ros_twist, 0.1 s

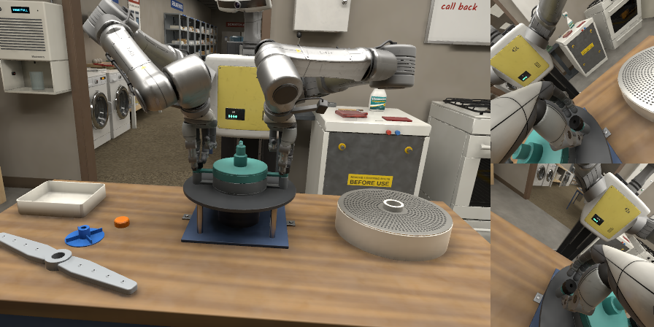R 551 -101 974, -1 1 -100, -100 10 1, 38, tips 14 24 134, 26 78 135, 7 78 135, -11 44 71. L 551 109 975, -1 0 -100, 100 -10 -1, 38, tips 14 -24 134, 25 -78 136, 7 -78 135, -11 -43 71. Base. Camera 1382 57 1245, -95 -5 -31, -6 100 4

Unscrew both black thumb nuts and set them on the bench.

right_twist: {linear: {x: 0.000, y: 0.000, z: 0.000}, angular: {x: 0.00, y: 0.00, z: 0.00}}
right_gripper: {position: 0.037}
right_thumb: {thumb_x: 0.002, thumb_y: 0.009, thumb_z: 0.000}
right_index: {index_x: 0.004, index_y: -0.012, index_z: -0.001}
right_middle: {middle_x: 0.001, middle_y: -0.019, middle_z: 0.000}
right_ring: {ring_x: 0.000, ring_y: 0.000, ring_z: 0.000}
left_twist: {linear: {x: 0.004, y: 0.003, z: -0.005}, angular: {x: 0.00, y: 0.00, z: 0.00}}
left_gripper: {position: 0.037}
left_thumb: {thumb_x: 0.001, thumb_y: -0.015, thumb_z: 0.000}
left_index: {index_x: 0.000, index_y: 0.020, index_z: 0.000}
left_middle: {middle_x: 0.000, middle_y: 0.016, middle_z: 0.000}
left_ring: {ring_x: 0.000, ring_y: 0.000, ring_z: 0.000}
cmd_vel: {linear: {x: 0.000, y: 0.000}, angular: {z: 0.00}}
